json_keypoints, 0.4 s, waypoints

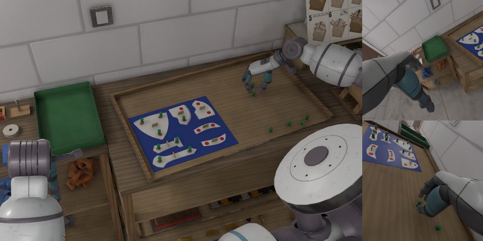R 834 -344 58, 2 2 -100, 62 78 3, 22, tips 21 37 153, 34 79 155, 9 79 154. L 561 563 310, 0 0 -100, -100 0 0, 119, tips 21 14 152, 30 -130 154, 6 -130 154. Base. Camera -179 544 1221, 61 -32 -72, -45 -89 1
{"right": {"points": [831.0, -346.2, 178.3, 821.0, -360.0, 57.7, 847.1, -327.1, 59.1], "thumb": [21.1, 36.7, 153.2], "index": [33.7, 79.0, 154.7], "middle": [8.9, 79.1, 154.3]}, "left": {"points": [560.9, 562.5, 430.0, 491.4, 562.5, 310.0, 630.4, 562.5, 310.0], "thumb": [21.4, 13.5, 151.9], "index": [29.9, -129.6, 153.6], "middle": [5.8, -130.1, 154.5]}, "base": [0.0, 0.0, 0.000]}

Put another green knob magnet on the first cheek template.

{"right": {"points": [832.7, -345.8, 161.2, 826.6, -354.6, 40.7, 844.6, -331.6, 41.7], "thumb": [21.2, 43.5, 153.3], "index": [33.8, 71.1, 154.8], "middle": [8.9, 72.7, 154.4]}, "left": {"points": [561.1, 562.6, 429.8, 491.5, 562.6, 309.9, 630.5, 562.6, 309.8]}, "base": [0.1, -0.1, 0.000]}
